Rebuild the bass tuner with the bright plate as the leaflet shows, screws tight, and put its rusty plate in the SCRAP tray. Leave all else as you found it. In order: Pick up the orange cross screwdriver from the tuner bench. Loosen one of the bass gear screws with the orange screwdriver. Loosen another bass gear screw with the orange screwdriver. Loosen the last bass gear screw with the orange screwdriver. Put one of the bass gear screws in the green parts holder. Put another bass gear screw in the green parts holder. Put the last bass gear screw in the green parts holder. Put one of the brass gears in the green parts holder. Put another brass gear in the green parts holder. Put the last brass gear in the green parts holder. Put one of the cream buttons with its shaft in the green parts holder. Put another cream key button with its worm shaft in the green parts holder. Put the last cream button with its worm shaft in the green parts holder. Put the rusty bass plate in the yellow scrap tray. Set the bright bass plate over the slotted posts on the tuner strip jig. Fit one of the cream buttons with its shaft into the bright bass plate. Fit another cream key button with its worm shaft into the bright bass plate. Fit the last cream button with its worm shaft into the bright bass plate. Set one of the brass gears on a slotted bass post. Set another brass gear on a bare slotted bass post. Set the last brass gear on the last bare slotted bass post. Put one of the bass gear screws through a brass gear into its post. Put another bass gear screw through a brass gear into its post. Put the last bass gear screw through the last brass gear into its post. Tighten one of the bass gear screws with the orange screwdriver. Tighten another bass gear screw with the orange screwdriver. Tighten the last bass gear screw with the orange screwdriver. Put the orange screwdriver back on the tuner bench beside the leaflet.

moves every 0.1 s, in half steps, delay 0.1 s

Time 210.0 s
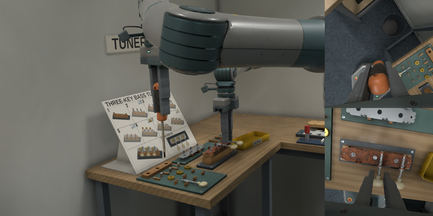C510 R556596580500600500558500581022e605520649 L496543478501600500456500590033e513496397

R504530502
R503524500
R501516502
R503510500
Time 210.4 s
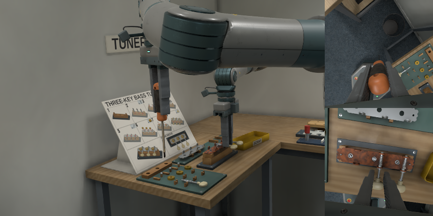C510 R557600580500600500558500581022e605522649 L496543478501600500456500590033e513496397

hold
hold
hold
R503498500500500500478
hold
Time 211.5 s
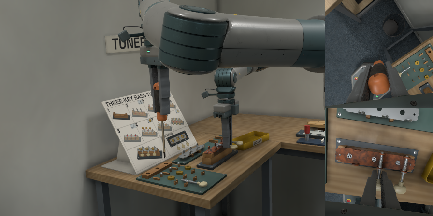C510 R557601580500600500558500581010e605523648 L496543478501600500456500590033e513496397

R533498477
R538498474
R538500474
R534500469
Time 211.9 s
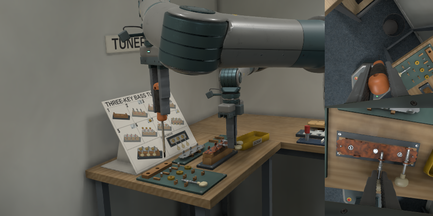C510 R561601576500600500558500581010e605523648 L497543478501600500456500590033e513497397

R507500454
R476498434
R442498406
R419498383
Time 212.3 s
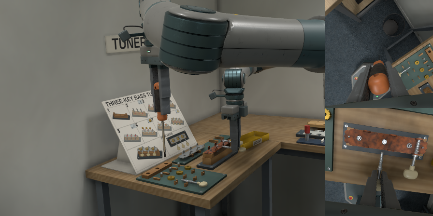C510 R561602569500600500558500581010e601525645 L497543478501600500456500590033e513497397

R405502371
R397508369
R390516377
R386526389
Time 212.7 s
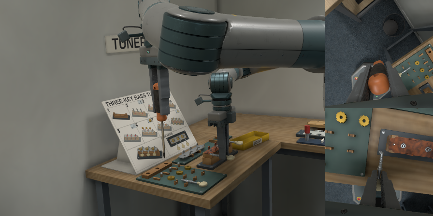C510 R546602548501600501558499581010e582527628 L496544478501600500456500590033e513496397

R398534410
R420540431
R451544458
R477542482
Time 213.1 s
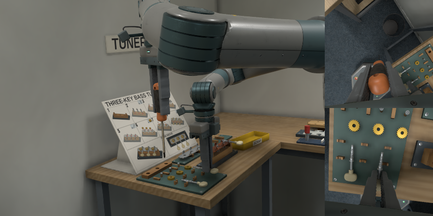C510 R530608534501600500558499581010e570531609 L496544478501600500456500590033e513496397

R495530496
hold
hold
hold
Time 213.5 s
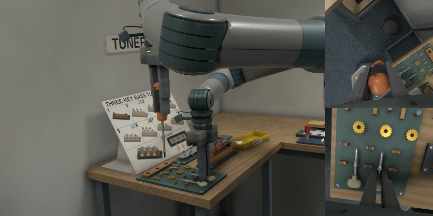C510 R528613532500600500558500581010e569534606 L497543478501600500456500590033e513496397

R501500502500500500512
hold
hold
hold
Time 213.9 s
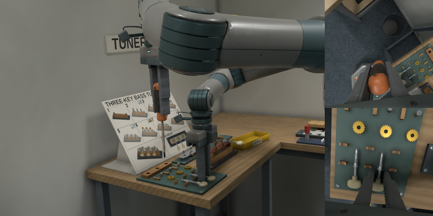C510 R528613532500600500558500581022e569534606 L496543478501600500456500590033e513496397

R504496502
R504488502
R505474504
R509454513
R519436528
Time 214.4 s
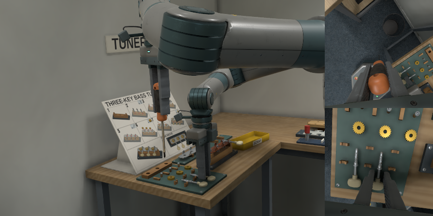C510 R528611532500600500558500581022e569533606 L496543478501600500456500590033e513496397

R537424557
R557420585
R573430612
R582448628
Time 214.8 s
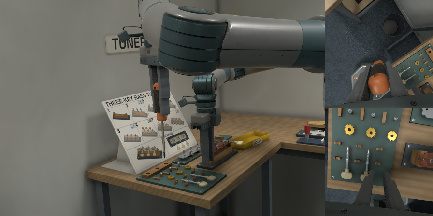C510 R534599542500600500558500581022e572527615 L496543478501600500456500590033e513496397

R588470636
R590486640e611478618
R593494640
R592500639
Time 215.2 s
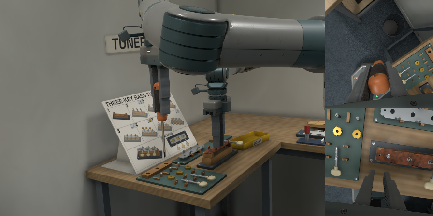C510 R547594563499600500558501581022e587522635 L497543478501600500456500590033e513496397

R587500632
R580502622
R565506596
R547510567
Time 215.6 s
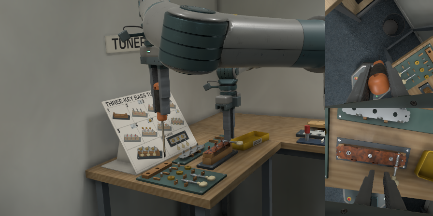C510 R560595584499600500558501581022e609519651 L497543478501600500456500590033e513496397

R526508538
hold
hold
hold
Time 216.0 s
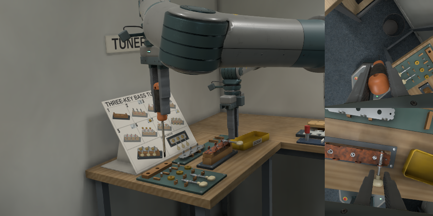C510 R565596591500600500558500581022e619519656 L497543478501600500456500590033e513496397

hold
hold
R502512499
R502524499
R502530499
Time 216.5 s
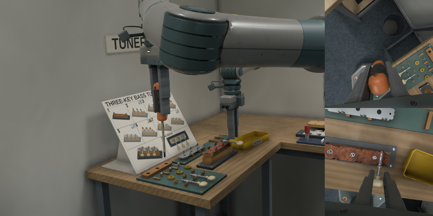C510 R565596591500600500558500581022e618519656 L497543478501600500456500590033e513496397

R503526500
R503518500
R503510500
R503504500
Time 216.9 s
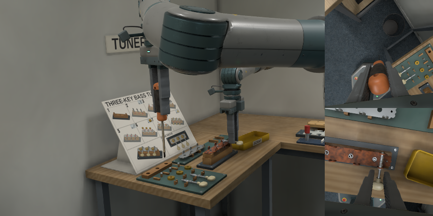C510 R564601591500600500558500581022e618522655 L496543478501600500456500590033e513496397

hold
hold
R503500500500500500478
hold
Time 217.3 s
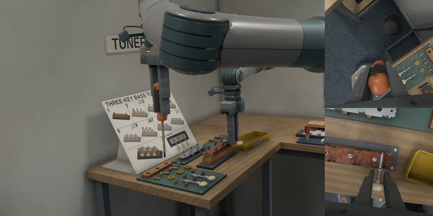C510 R565601591500600500558500581022e619523655 L497543478501600500456500590033e513496397

hold
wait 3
R513498494
R524498486
R534498476e500502500
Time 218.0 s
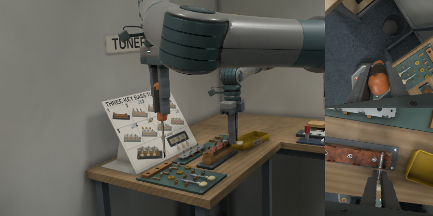C510 R565601591500600500558500581010e619523655 L496543478501600500456500590033e513496397

R538498474
R538498471
R530498467
R505500451
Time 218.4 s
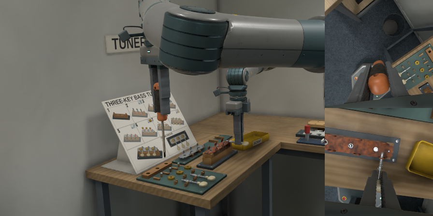C510 R570601587500600500558500581010e619523655 L497543478501600500456500590033e513497397

R472500429
R440498403e385514434
R418498382e363514412
R406498365e356516395
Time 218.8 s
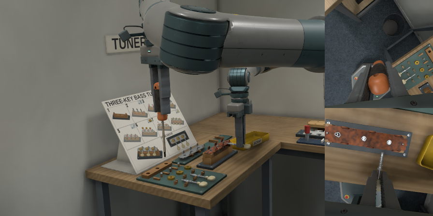C510 R568602577500600500558500581010e609525650 L497543478501600500456500590033e513497397

R401500362e361514385
R394508369e377516383
R391520386e397518387
R401536413e425528403
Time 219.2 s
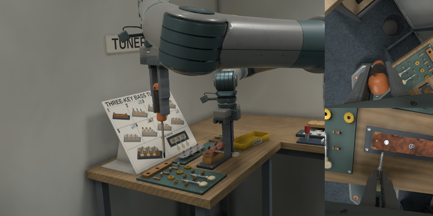C510 R552602556501600500558499581010e586527632 L496544478501600500456500590033e513497397

R417548443
R447552473
R474548491
R493532500
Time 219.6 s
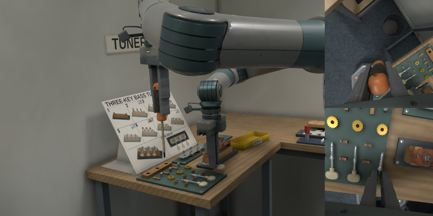C510 R537609544501600500558499581010e576532618 L496543478501600500456500590033e513496397

R501516502
hold
hold
hold
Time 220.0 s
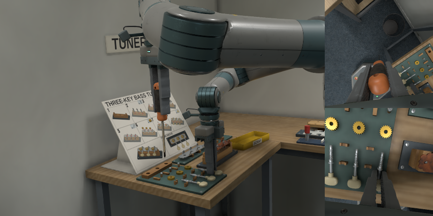C510 R536613543500600500558500581010e576534617 L497543478501600500456500590033e513496397

hold
R503502500500500500512
hold
hold
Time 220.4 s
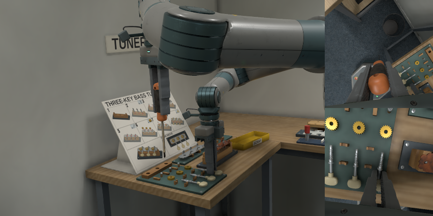C510 R536613543501600500558500581018e576534617 L496543478501600500456500590033e513497397

R502498503
R502492503
R502482503
R505462507501502502500
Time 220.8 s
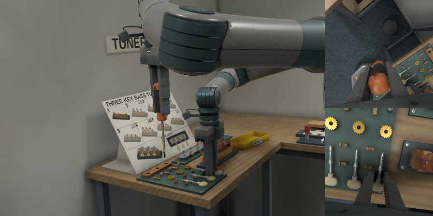C510 R536613544501600500558500581022e576534617 L496543478501600500456500590033e513497397

R508438514501506502500
R513418532500526500524
R518406553500560500500
R525416578500594500500
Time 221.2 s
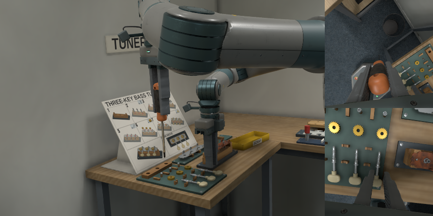C510 R536605545500600500561500579033e576530620 L496543478501600500456500590033e513496397

R533444599500618500500
R537472613500630500500
R539490619500634500500
R540498616500632500500
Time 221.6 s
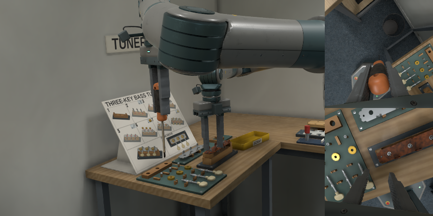C510 R540594560500600500595500532046e585526632 L496543478501600500456500590033e513497397

R538500610500626500500
R532502595502608499500
R524504573502582499500
R519506548502554499500
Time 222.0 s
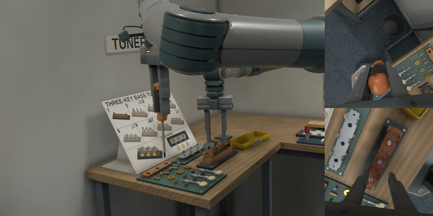C510 R546594578500600500593500463046e600528644 L497543478501600500456500590033e513497397

hold
R505502511500512500500
R502500503
hold
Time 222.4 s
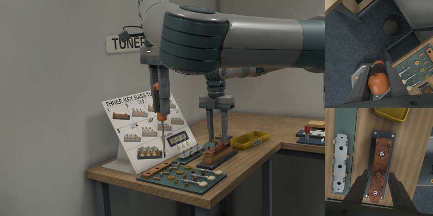C510 R548595584500600500582500442046e605529647 L496543478501600500456500590033e513497397

hold
R504516499
R506530501
R506538501
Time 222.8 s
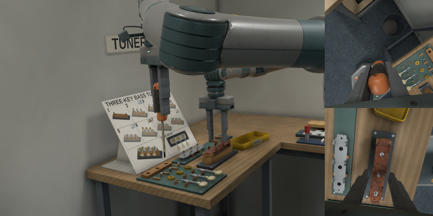C510 R548596584500600500581500442046e605529647 L496543478501600500456500590033e513497397

R506532501
R504522499
R503512500
R502506499
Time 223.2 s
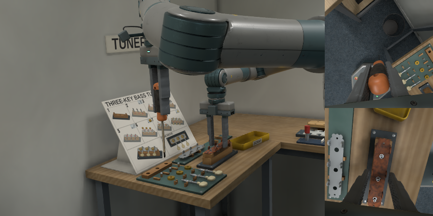C510 R548602584500600500581500442046e606532646 L496543478501600500456500590033e513497397

hold
hold
R503500500500500500460
R503498500500500500460
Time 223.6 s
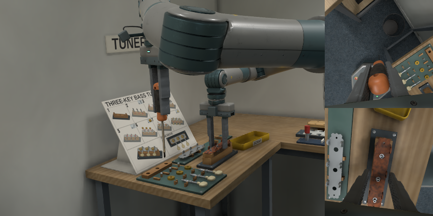C510 R548602584500600500581500442046e606533646 L496543478501600500456500590033e513497397

R503498500500500500465
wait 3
R503494500
R503488500
R503476500
R506468505
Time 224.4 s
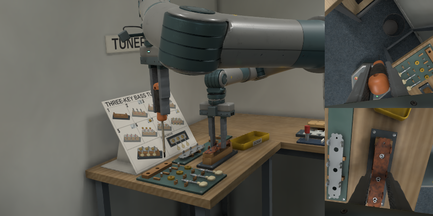C510 R548602584500600500581500442034e606533646 L496543478501600500456500590033e513497397

R522466524
R543468548500502500500
R572480582500508500500e592474555
R594490607500514500500
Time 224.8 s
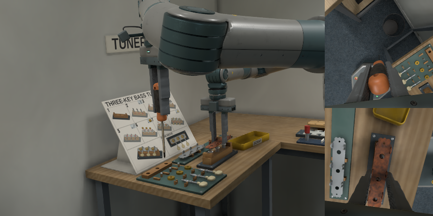C510 R550597586500600500581500442034e608530649 L496544478501600500456500590033e513497397

R610500626500518500500
R614502632500520500500
R613504631500520500500
R605504622500518500500
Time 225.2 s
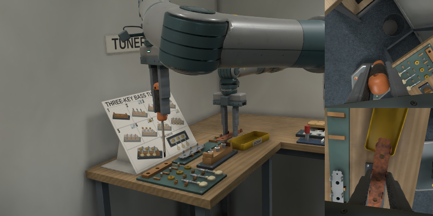C510 R566597605500600500576500435034e631526659 L497543478501600500456500590033e513497397

R586502599500514500500
R565500572502510499500
R539498541502506499500
R519500521
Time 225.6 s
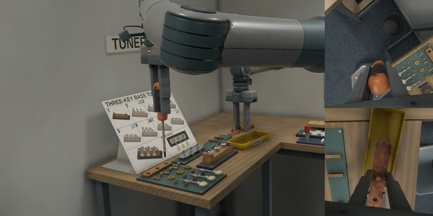C510 R581597622499600499570500429034e655522664 L497543478501600500456500590033e513497397

hold
hold
hold
hold
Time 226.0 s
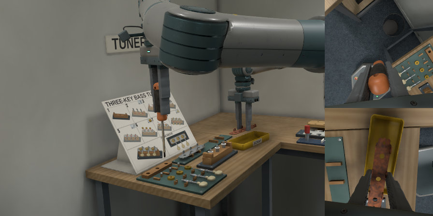C510 R583598625500600500569500428034e658522664 L496543478501600500456500590033e513497397

R520508515
R536526531
R542558536e549502500
R535582529
R521584517
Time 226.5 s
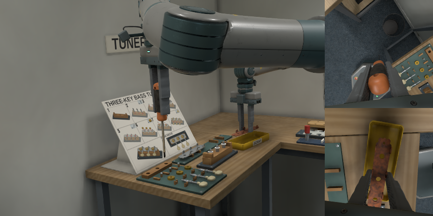C510 R587601629500600500569500428034e663522664 L497543478501600500456500590033e513497397

R510568508
R504540502
hold
hold
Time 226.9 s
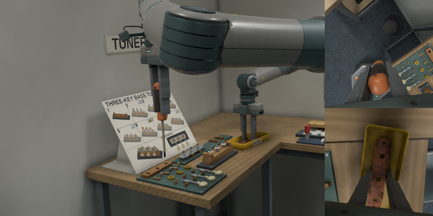C510 R589614631500600500569500428034e665525664 L497543478501600500456500590033e513497397

hold
hold
hold
R502500499500500500510
R502500499500500500508
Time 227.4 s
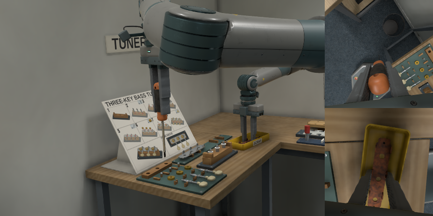C510 R589614631500600500569500428034e665525663 L497543478501600500456500590033e513497397

hold
hold
R502486499
R502460499
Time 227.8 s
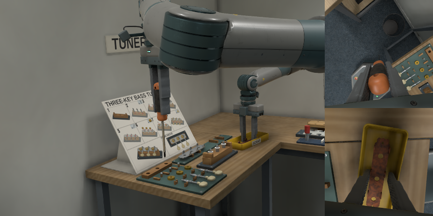C510 R589614631500600500569500428042e665525663 L497543478501600500456500590033e513497397

R491436494
R473422485
R445418470500496500504
R414414457499492498500
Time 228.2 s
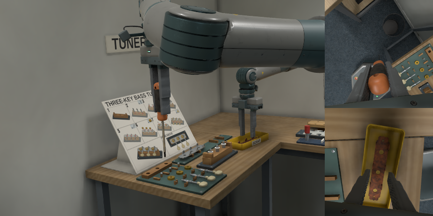C510 R587605630500600500569500428043e665523664 L497543478501600500456500590033e513497397

R385424444499490498500e363492493
R364446434500488500500e338498481
R352470428500488500500
R347488424500486500500
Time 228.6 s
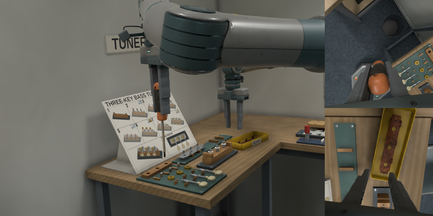C510 R568594621500600500573500432046e646522663 L496543478501600500456500590033e513496397

R346496422500486500500
R346504422501486502500
R351516426501488502500
R362534431502488503500
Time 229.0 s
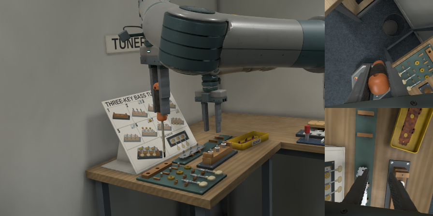C510 R543594609501600499578499437046e618524655 L496543478501600500456500590033e513497397

R388546444
R425552462500494503500
R460544481500496503500
R485530496
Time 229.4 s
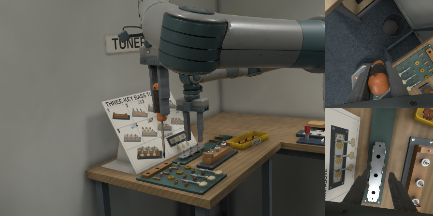C510 R525601600501600500581499441046e599528643 L496544478501600500456500590033e513497397

hold
hold
hold
hold
